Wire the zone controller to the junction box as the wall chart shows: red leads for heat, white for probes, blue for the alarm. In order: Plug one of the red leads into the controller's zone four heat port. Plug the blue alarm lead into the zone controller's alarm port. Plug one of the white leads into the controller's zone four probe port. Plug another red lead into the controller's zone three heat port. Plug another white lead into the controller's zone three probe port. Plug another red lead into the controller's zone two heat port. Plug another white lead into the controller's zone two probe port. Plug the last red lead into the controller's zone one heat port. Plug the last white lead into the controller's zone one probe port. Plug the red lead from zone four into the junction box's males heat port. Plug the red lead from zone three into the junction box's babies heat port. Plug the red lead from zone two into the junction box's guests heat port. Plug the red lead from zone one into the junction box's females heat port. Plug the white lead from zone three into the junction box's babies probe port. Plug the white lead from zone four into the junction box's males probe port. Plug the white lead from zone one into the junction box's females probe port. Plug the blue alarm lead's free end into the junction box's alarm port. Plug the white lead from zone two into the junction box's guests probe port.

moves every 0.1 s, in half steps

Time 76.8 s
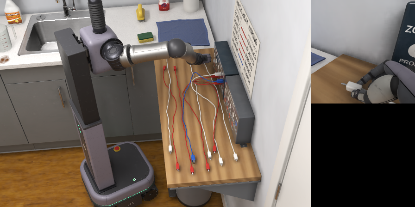C542 R552821693491570571599500512002t512528605i513550606m506537557r492534552e510741608

R467418476500556500500t502512497i502487496r500500498e465396528
R470428465498562500500t502514496i503486495m500500498r500500498
R473442457498564500500t502516494i503484494m500500498r500501498
R476454450498564500500t502518494i503483493r500501498
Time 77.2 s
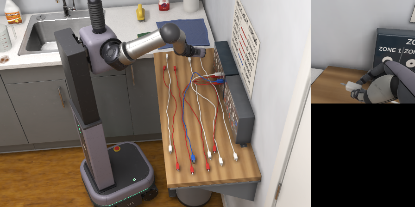C542 R548808688516570570597501478002t512528605i514549606m506537555r492534549e504725613

R478466444498564500500t502519493i502481492m500501498
R479474442498564498500t503520493i503480492r500501499
R481482442498564498500r500501499
R485488441498564500500t505519493
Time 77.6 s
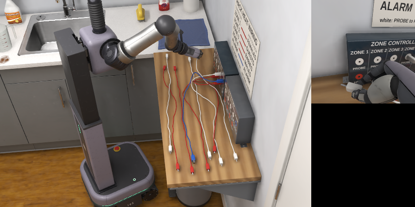C542 R545804679538570560585500447002t511529605i513549606m506538553r492535548e500718617

R487494441500562500500
R487496439500562500500
R489496437500564500500
R491496437498564500500
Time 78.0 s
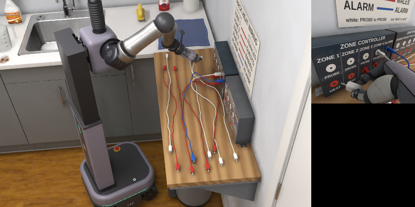C542 R544803666559570540556500417003t513528605i513549606m506538553r492536547e499717620

R492496432498564500500
R498498430498562500500
R520498431500558500500
R545502438500552500500t502517494i503483493r500501499
